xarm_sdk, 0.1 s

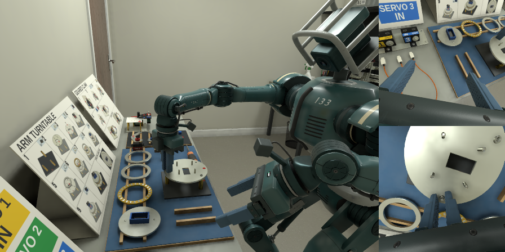R 587 -3 79, 0 1 -100, -51 86 1, 13. L 490 309 170, 66 -39 -64, -51 -86 -1, 91. Base. Camera 650 693 495, -17 -92 -36, -98 17 3
right.set_servo_cartesian([587.3, -3.3, 78.9, 179.7, 0.2, -149.6])
right.set_gripper_position(99)
left.set_servo_cartesian([489.6, 309.4, 170.0, -179.3, -49.9, -31.1])
left.set_gripper_position(703)
base.move(0.0, 0.0, 0.0)

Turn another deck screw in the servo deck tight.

right.set_servo_cartesian([587.3, -3.0, 78.9, 180.0, 0.1, -149.9])
right.set_gripper_position(0)
left.set_servo_cartesian([489.8, 309.2, 169.8, -179.3, -49.9, -31.1])
base.move(0.1, 0.1, 0.0)
